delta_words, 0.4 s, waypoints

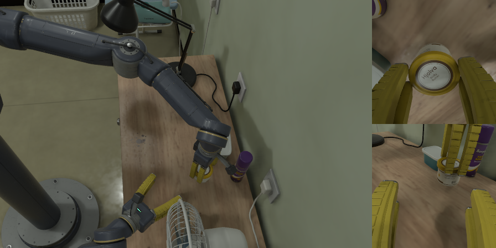R 1 988 392, 63 22 74, 76 0 -65, 89. L 128 1006 475, -1 100 0, -60 -1 -80, 63. Camera 1093, 6 84 55, 100 -7 0

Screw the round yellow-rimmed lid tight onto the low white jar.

R left 21 up 16 near 10 tipnear 4 ccw 1 tipleft 4 close 1 L right 16 down 29 near 2 ccw 3 tipright 1 close 9
